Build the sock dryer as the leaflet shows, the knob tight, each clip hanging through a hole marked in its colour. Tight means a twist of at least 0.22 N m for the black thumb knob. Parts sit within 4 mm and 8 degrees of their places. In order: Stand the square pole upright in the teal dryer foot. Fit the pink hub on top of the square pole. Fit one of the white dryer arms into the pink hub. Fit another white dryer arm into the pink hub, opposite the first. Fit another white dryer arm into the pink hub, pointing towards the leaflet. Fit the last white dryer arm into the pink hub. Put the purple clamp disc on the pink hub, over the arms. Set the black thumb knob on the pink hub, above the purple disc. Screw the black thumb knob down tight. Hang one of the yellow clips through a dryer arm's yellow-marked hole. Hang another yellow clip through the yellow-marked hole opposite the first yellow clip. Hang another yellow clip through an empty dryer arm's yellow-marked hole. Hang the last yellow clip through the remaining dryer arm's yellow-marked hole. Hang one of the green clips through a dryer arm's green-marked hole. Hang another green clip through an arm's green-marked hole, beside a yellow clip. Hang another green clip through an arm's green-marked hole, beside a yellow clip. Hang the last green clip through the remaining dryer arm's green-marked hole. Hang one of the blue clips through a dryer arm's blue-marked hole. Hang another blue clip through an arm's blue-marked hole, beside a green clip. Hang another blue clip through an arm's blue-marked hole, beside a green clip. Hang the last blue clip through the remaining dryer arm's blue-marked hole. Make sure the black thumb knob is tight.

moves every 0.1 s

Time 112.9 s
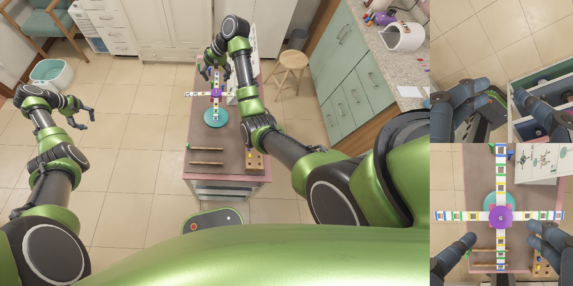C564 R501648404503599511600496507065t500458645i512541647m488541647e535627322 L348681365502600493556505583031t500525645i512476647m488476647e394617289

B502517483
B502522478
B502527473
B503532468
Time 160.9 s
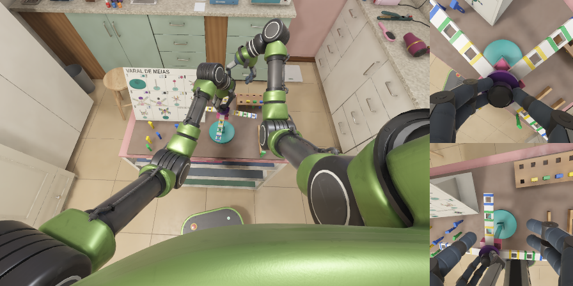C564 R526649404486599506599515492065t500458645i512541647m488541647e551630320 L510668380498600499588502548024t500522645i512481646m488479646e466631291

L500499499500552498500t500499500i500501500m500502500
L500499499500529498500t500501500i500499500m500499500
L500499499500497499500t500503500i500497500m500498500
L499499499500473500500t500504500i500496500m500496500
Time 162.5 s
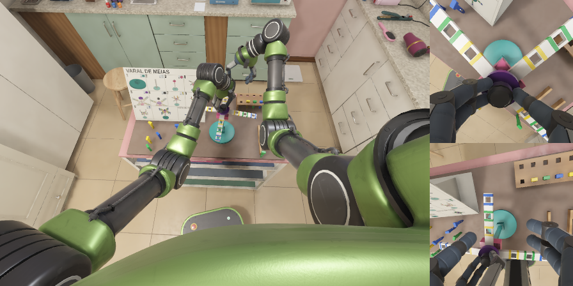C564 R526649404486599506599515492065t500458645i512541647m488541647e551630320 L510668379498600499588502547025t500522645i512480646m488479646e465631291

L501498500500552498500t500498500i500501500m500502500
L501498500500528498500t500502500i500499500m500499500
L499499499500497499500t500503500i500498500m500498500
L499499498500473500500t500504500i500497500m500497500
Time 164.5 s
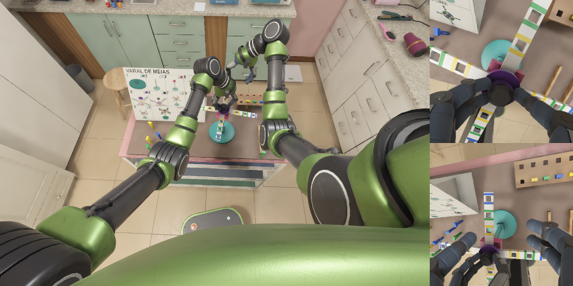C564 R526649404486599506599515492065t500458645i512541647m488541647e551630319 L510668379500600500598501520029t500525645i512478647m488478647e465627296

L498499498500457500500
L499498498501451500500t500501500i500497500m500497500
L499499498501449500500
L499499499501451500500t500497500i500505500m500505500
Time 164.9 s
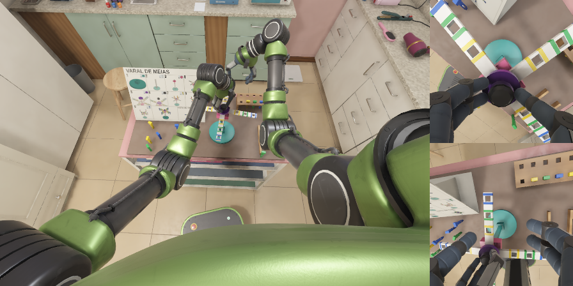C564 R526649404486599506599515492065t500458645i512541647m488541647e551631320 L510668380499600499574501567034t500526645i512475647m488475647e465631290

L499499499501465500500t500496500i500505500
Li500505500
Lt500501500i500501500m500501500
L499499499500503500500t500497499i500502499m500503499
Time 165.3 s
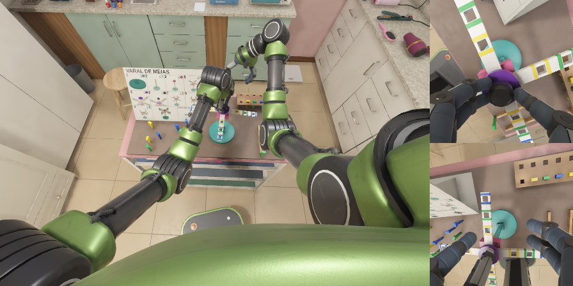C564 R526649404486599506599515492065t500458645i512541647m488541647e551630320 L509668380499600500557501582028t500524645i512479647m488479647e467633288

L500499499500524500500t500493498i500505498m500505498
L500499499500546500500t500491497i500506498m500506497
L500499499500563500500m500506498
L500498499500568499500i500506498
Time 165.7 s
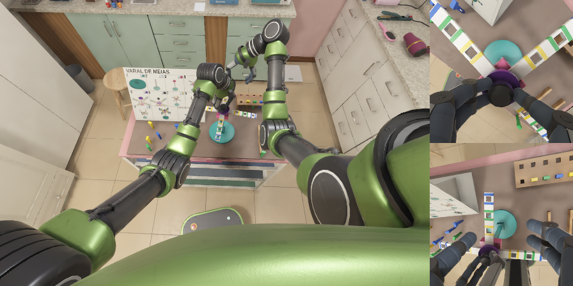C564 R526649404486599506599515492065t500458645i512541647m488541647e551630320 L510668380498600499588502548025t500522644i512480646m488480646e465631291

L501498499500551498500
L501498499500530498500m500506498
hold
hold
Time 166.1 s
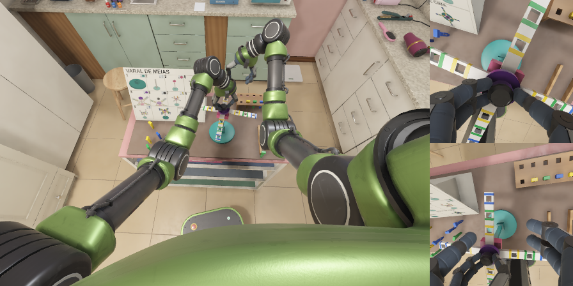C564 R526649404486599506599515492065t500458645i512541647m488541647e551630319 L510668379499600500599501514025t500522644i512480646m488480646e465626296

hold
hold
L499498499500501500500t500496499i500503499m500503499
L499498499500499500500t500499500i500501500m500501500
L499498499500486500500t500502500i500498500m500498500
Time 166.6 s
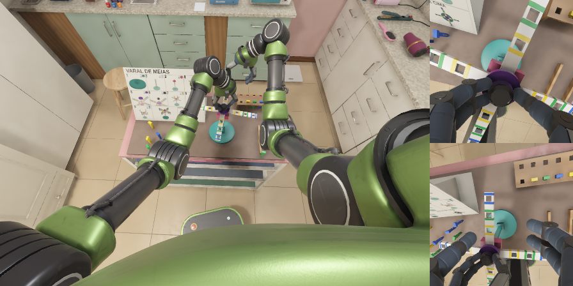C564 R526649404486599506599515492065t500458645i512541647m488541647e551630319 L510668380499600500599501514026t500523645i512479646m488479646e465626296

L498499498500470500500t500503500i500497500m500497500
L498499498500456500500i500498500
L498499498501450500500t500501500m500499500
L498499498501449500500i500498500m500498500
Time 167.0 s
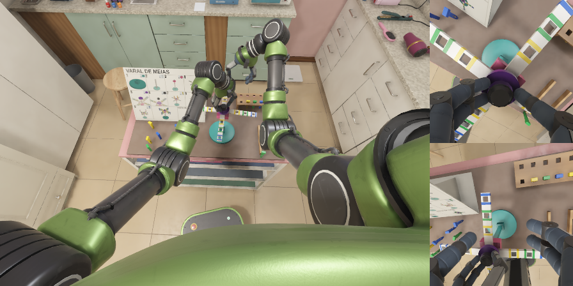C564 R526649404486599506599515492065t500458645i512541647m488541647e551630320 L510668380499600499587501550031t500525645i512477646m488477646e465630292

L499499498501451500500t500498501i500504500m500504500
L500498499501465500500t500497501
hold
L499498499501494500500t500499500i500499500m500501500
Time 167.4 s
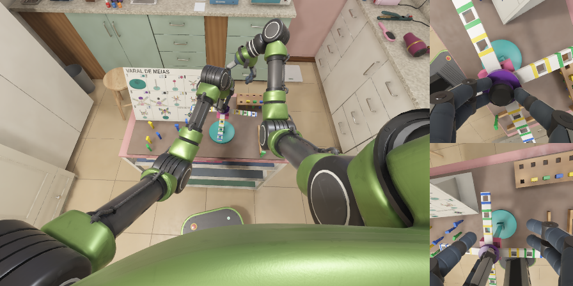C564 R526649404486599506599515492065t500458645i512541647m488541647e551630320 L510668380500600499558501582027t500524646i512480647m488479647e467633288

L499499498500504500500t500496498i500502499m500502499
L499499498500524500500t500493497i500504498m500504498
L500499498500546500500i500505499
L500498499500563500500t500496499i500504499m500504499
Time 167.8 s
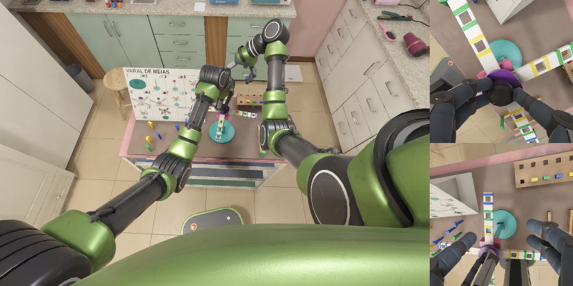C564 R526649404486599506599515492065t500458645i512541647m488541647e551630320 L510668379499600499572501570025t500522645i512480646m488479646e466632289

L501498500500568499500m500503499
L501498500500552498500t500499500i500501500m500501500
L501498499500529498500t500501500i500499500m500499500
L499498499500497499500t500502500i500497500m500498500
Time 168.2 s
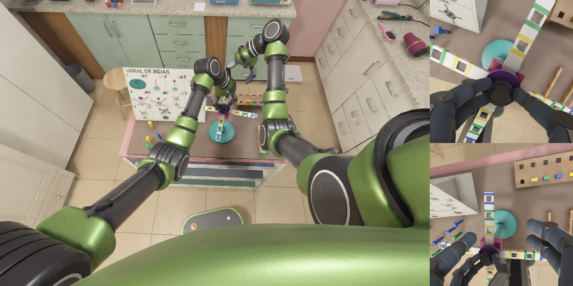C564 R526649404486599506599515492065t500458645i512541647m488541647e551630319 L510668379499600500599501516027t500523645i512479646m488479646e465627296

L499498498500473500500t500502500m500497500
L498499498500457500500m500498500
L498499498501451500500i500498500m500498500
L498499498501449500500
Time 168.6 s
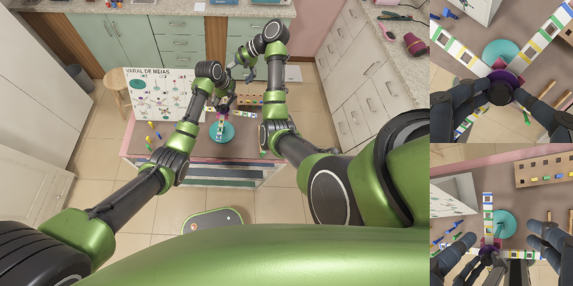C564 R526649404486599506599515492065t500458645i512541647m488541647e551631320 L510668380499600499587501550031t500525645i512477646m488476646e465630292

L499499499501451500500t500497500i500504500m500504500
L500499499501465500500
Lt500496500
Lt500501500i500499500m500500501
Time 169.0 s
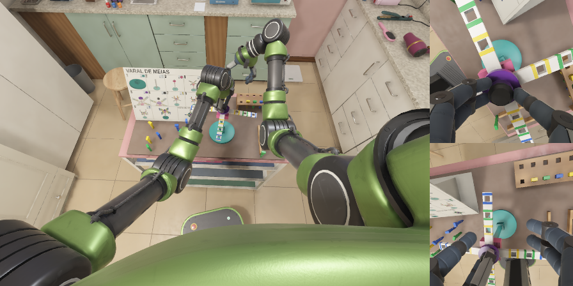C564 R526649404486599506599515492065t500458645i512541647m488541647e551630320 L510668380500600499558501581027t500523645i512479646m488478647e467633288

L499499499500503500500t500497499i500501499m500502499
L499499499500524500500t500494498i500504499m500505498
L499499499500546500500t500492498i500506499m500507498
L500499499500563499500t500494499i500504499m500505499
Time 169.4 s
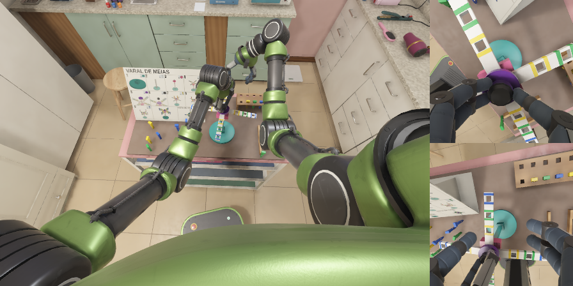C564 R526649404486599506599515492065t500458645i512541647m488541647e551630320 L510668380499600499566501575025t500522645i512480646m488479646e466632289

L501498499500568499500t500497499i500502499m500503499
L501498499500552498500t500499500i500501500m500501500
L501498499500529498500t500501500i500499500m500499500
L499499499500497499500t500502500i500498500m500498500
